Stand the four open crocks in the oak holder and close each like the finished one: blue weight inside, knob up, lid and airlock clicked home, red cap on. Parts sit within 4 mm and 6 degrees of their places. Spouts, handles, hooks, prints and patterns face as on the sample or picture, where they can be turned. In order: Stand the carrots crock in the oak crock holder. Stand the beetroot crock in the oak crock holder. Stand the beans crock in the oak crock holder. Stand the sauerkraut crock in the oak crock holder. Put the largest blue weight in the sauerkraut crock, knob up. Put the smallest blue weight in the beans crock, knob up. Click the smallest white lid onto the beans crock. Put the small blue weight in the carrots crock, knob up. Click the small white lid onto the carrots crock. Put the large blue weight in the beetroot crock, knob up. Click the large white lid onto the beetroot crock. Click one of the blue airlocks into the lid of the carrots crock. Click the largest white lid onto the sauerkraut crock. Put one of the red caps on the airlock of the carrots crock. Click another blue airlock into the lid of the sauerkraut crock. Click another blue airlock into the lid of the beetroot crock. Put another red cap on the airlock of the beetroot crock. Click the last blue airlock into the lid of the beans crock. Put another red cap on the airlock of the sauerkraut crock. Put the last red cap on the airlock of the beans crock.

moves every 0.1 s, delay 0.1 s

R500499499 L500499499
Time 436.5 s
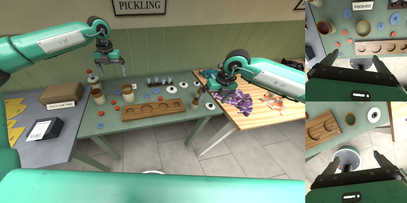C548 R578602334500600499600500496110e651559279 L449582368500600500600500497110e378539309

B503497504
B512489513
R500500500 B524479525
B535471535
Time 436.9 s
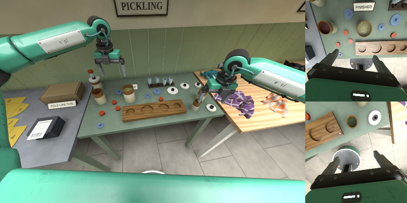C548 R578601335500600500600500496110e652559281 L450582369500600501600500497110e379539311

B541466542
B544464545
B542466544
B537470539
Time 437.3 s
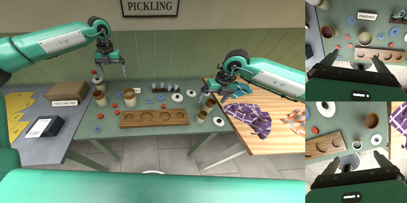C548 R578602334500600499600500496110e650559278 L449582368500600500600500497110e377539309

B528477530
B517486518
hold
hold
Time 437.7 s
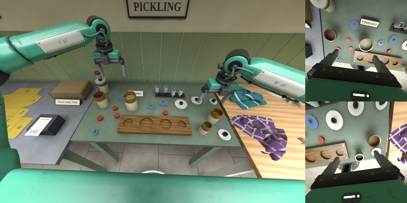C548 R577602334500600499600500496110e650559277 L449582367500600500600500497110e377538307

hold
hold
hold
hold
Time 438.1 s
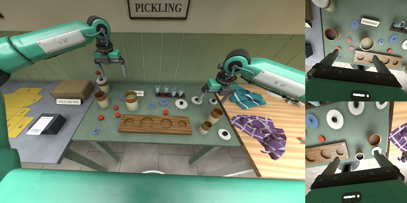C548 R578602335500600499600500496110e651559279 L449582368500600500600500497110e378539309

hold
hold
hold
hold
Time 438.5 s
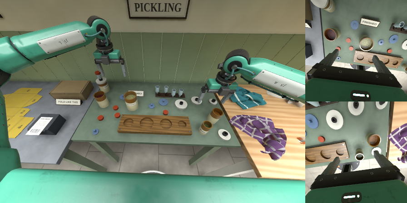C548 R578601334500600499600500496110e651559279 L449582368500600500600500497110e378539309

R501500500500504500470
R502501499500510500500
R504504499500522500500
R507506500500534500500
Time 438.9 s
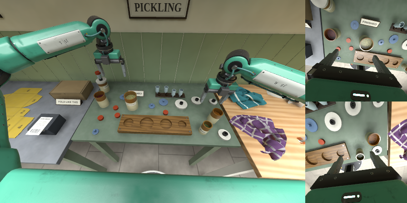C548 R579603334500600499598500479080e652559278 L449582368500600500600500497110e378539309

R509507500500541500500
R509507500501543500500
R509507500501544500500e503501494
R509508500500545500500e503499495
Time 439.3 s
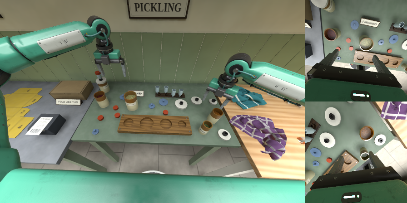C548 R583606335500600500566500425080e653561275 L449582368500600500600500497110e378539309

R509508500500544500500
R509507500500544500500
R509506500500544500500
R509507500500544500500
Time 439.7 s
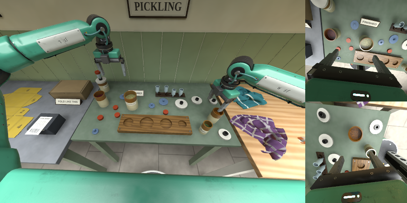C548 R587609335500600499506499400080e655561272 L449581368500600500600500497110e378538309

R509508500500544500500
R508508501500544500500
R509507501501544500500e502501495
R509507500501543500500e502499495
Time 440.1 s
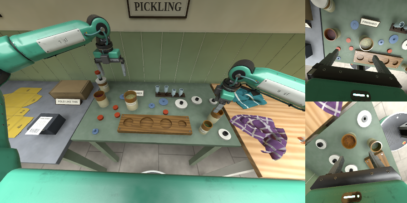C548 R591613336500600499443499418080e656562269 L449582368500600500600500497110e378539309

R509508499500544500500
R509508500500544500500
R509507501500544500500
R509507500500544500500
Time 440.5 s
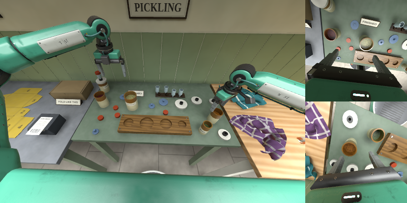C548 R595617336500600500405499470080e657564266 L449582368500600500600500497110e378539309

R509507500500544500500
R509507500500543500500e502500496
R508508500500542500500
R508506500500539500500
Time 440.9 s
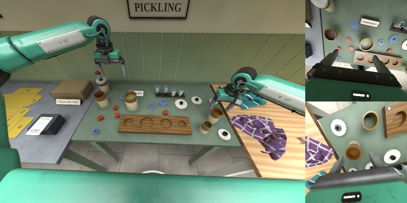C548 R599621337499600500406500533080e658564264 L449582368500600500600500497110e378539309

R505504499500527500500
R503502499500515499500
hold
R499499499501501500500
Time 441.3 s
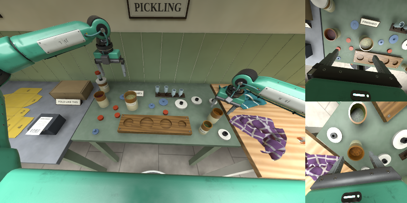C548 R601622337500600499418500558080e658565263 L449582368500600500600500497110e378539309

hold
R500499499500500500500
hold
R499500499
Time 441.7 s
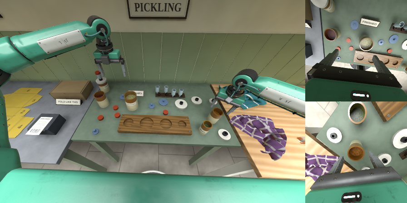C548 R601622337500600500418500558080e658565263 L449582368500600500600500497110e378539309

R498508498
R499518498
R499524498
R499525499
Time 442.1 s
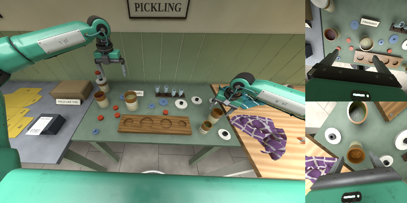C548 R601629337500600500418500558080e658567263 L449582368500600500600500497110e378539309

R500519499
R500510499
R500504499
hold
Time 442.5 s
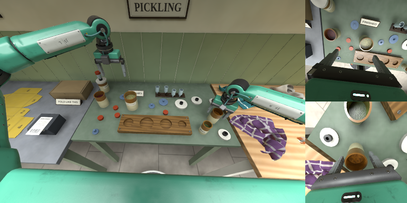C548 R601635337500600500418500558080e658568264 L449582368500600500600500497110e378539309

hold
R499499499500500500471
hold
hold
hold
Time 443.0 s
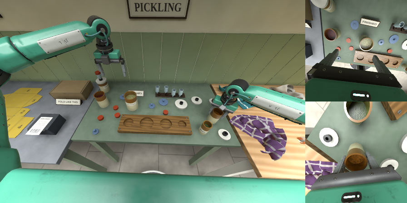C548 R601635337500600500418500558058e658568264 L449582368500600500600500497110e378539309

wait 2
R500499499500500500490
R500498499 L499499499500499500482
R500494499 L498501499500495500500
R499487499500499500500 L495503499500489500500
R495474499501496500500 L490508499500476500500
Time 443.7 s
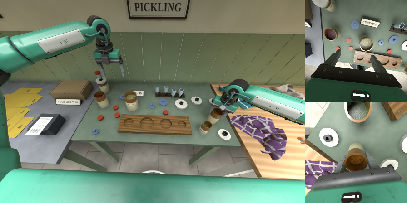C548 R601634336500600500418500558058e658568263 L449583368500600500600500502092e377539309

R490465498500491500500e498489507 L485513500500463500500
R477471498500478499500 L482515501500456500500
R464485497500465499500 L481516501500454500500
R456495497500458500500 L481516501501453500500e491504493
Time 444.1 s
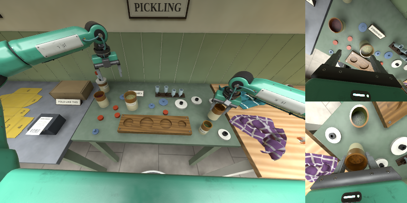C548 R594623336500600500407500536058e656565269 L443588369500600500584500554092e373541306

R455497497500457500500 L481516501501453500500e491501492
R456497496500457500500 L483515500500454500500
R456497495500456500500 L483515500500454500500
R456497496500456500500 L483515501500454500500
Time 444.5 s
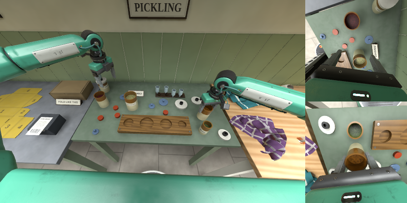C548 R575623335500600500404500472058e649567282 L435596370500600500529500596092e370543303

R455497497500456500500e477500533 L482516501500453500500
R456497497500456500500e474499533 L482516500500454500500
R455497496500456500500e473501532 L482515500501454500500
R456497496500457500500e471501531 L483515501501454501500
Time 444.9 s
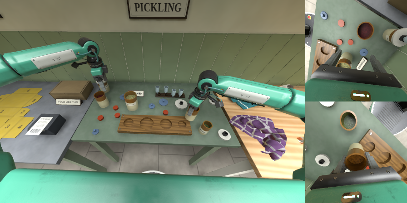C548 R556622334501600500442500419058e638567296 L428603370500600500461500592092e366546299

R456497496500456500500e468500531 L483515501500453500500
R457497497500456500500e467500529 L483515501500454500500
R457497496500456500500e464499528 L483515500500454500500
R457497496500457500500e463500526 L484515500500454500500
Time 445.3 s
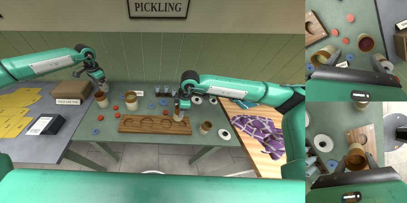C548 R536622333501600500505500400058e624567308 L420610371500600500411500545092e364548296

R456498496500457500500e461500525 L483515501500454500500
R456498496500456500500e461499523 L484514501500455501500e497503497
R457498497500456500500e460498520 L486513500500459501500e499504499
R457498496500456500500e459498518 L491508500500470500500e500503500
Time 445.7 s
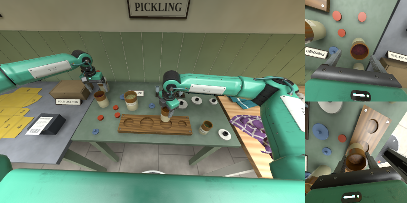C548 R517621332501600500565500424058e607566319 L413617372500600500402500479092e362550294

R457498496500456500500e459499516 L495504499500484500500e501501501
R456498496500456500500e459499514 L498501499
R457498497500456500500e458499512 L500499499
R457498496500456500500e458498510 L501498499500500500500
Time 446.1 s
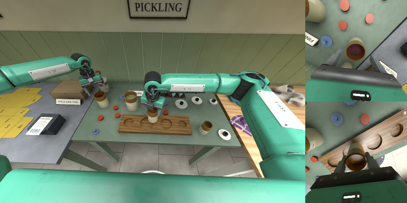C548 R498622330501600500598499480058e588566325 L411620372500600500409500458092e362550294

R457498496500456500500e457497508
R456497496500455500500
R457499496500456500500
R459503496500458501500
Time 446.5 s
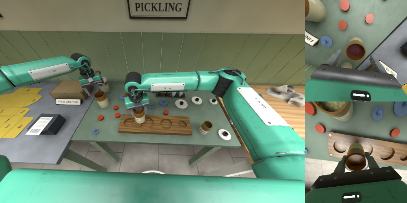C548 R479622329501600500589499545058e569564328 L411619372500600500409500458092e362550294

R463506497500461501500
R475506497501473500500
R488504498501487500500
R497501499500495500500
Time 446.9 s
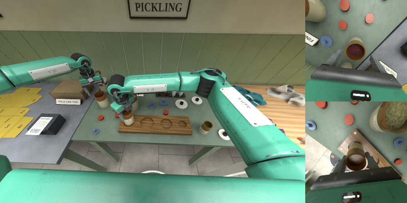C548 R465625328500600500559500581058e558565327 L411619372500600499409500458092e362550294

hold
hold
hold
hold
hold
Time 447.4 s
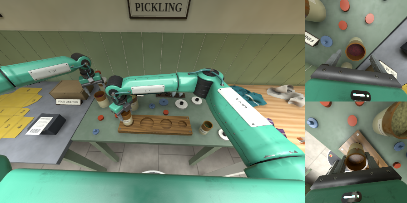C548 R465625328500600500557500582058e557565327 L411619372500600500409500458092e362550294

R501497498 L502498498
R502497498
hold
L501498498
hold
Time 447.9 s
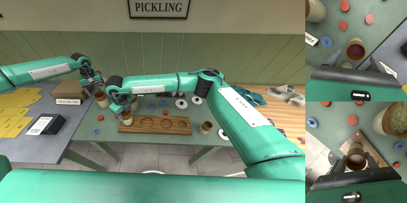C548 R465625328500600500557500582058e558565327 L411619372500600499409500458092e362550294

hold
R502501498 L502508499
R502505498 L502518500
R502507499 L502524500
R501508499 L501524500
